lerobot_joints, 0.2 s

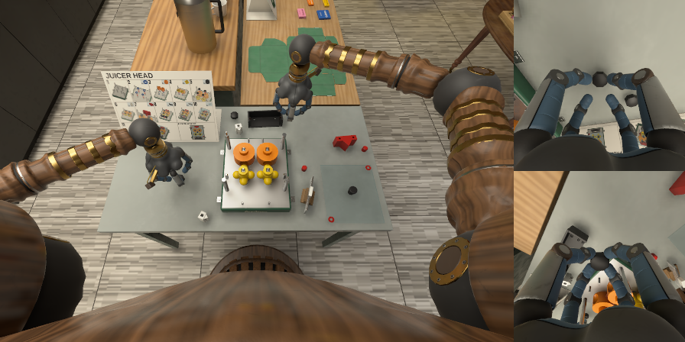R joints 34 75 -100 87 74 -79 -117, 729 -135 143, 2 0 -100, -99 12 -2, 29, tips 0 -24 178, 25 0 178, 0 25 179, -24 0 178. L joints 76 66 -118 121 54 -80 -3, 483 319 63, 0 0 -100, -55 84 0, 46, tips 0 33 179, 32 0 179, 0 -33 179, -32 0 179. Torso joints 462. Base. Head 0 64. Camera 99 1 885, 44 0 -90, 0 -100 0
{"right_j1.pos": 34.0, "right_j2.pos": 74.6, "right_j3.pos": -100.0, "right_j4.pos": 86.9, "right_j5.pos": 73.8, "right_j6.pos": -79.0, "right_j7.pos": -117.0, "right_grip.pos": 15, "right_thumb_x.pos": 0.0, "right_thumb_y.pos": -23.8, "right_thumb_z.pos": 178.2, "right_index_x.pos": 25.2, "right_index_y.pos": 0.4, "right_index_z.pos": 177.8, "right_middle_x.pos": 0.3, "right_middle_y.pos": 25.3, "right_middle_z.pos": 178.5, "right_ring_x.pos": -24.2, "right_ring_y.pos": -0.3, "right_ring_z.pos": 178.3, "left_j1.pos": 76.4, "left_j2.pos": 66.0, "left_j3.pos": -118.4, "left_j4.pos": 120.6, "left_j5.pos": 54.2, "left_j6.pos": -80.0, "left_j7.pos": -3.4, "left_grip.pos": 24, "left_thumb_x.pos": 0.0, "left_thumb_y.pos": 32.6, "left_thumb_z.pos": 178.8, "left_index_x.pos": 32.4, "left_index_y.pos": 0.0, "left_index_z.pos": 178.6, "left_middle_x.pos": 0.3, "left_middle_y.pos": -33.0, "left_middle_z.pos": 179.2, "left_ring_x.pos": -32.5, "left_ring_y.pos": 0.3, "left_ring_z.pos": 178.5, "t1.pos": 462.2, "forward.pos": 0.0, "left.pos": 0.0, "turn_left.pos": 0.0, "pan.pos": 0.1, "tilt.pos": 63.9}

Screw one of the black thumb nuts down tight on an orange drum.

{"right_j1.pos": 34.9, "right_j2.pos": 75.7, "right_j3.pos": -99.8, "right_j4.pos": 95.3, "right_j5.pos": 74.4, "right_j6.pos": -81.6, "right_j7.pos": -118.1, "right_grip.pos": 7, "right_thumb_x.pos": 0.0, "right_thumb_y.pos": -12.4, "right_thumb_z.pos": 172.4, "right_index_x.pos": 9.9, "right_index_y.pos": 0.3, "right_index_z.pos": 170.0, "right_middle_x.pos": -0.6, "right_middle_y.pos": 8.0, "right_middle_z.pos": 169.7, "right_ring_x.pos": -7.3, "right_ring_y.pos": -0.2, "right_ring_z.pos": 169.4, "left_j1.pos": 76.4, "left_j2.pos": 66.0, "left_j3.pos": -118.4, "left_j4.pos": 120.6, "left_j5.pos": 54.2, "left_j6.pos": -80.0, "left_j7.pos": -3.4, "left_grip.pos": 24, "left_thumb_x.pos": 0.0, "left_thumb_y.pos": 32.7, "left_thumb_z.pos": 178.8, "left_index_x.pos": 32.8, "left_index_y.pos": 0.0, "left_index_z.pos": 178.8, "left_middle_x.pos": 0.3, "left_middle_y.pos": -32.8, "left_middle_z.pos": 179.3, "left_ring_x.pos": -33.4, "left_ring_y.pos": 0.3, "left_ring_z.pos": 178.8, "t1.pos": 462.1, "forward.pos": 0.0, "left.pos": -0.1, "turn_left.pos": 0.0, "pan.pos": 0.1, "tilt.pos": 63.9}
